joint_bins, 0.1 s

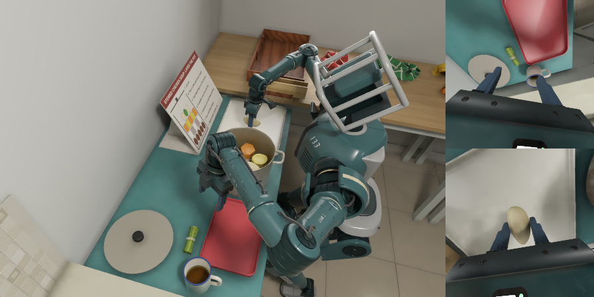R joints 106 67 -107 125 -86 84 -116, 365 -266 70, 1 1 -100, 13 99 1, 41. L joints 142 58 -121 113 110 -97 102, 396 300 236, 10 15 -98, -81 58 1, 74. Torso joints 258. Base. Camera 252 782 985, 16 -67 -73, -97 -26 3

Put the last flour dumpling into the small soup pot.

135 124 136 127 139 137 132 93 128 128 128 128 128 128 128 171 128 128 128 128
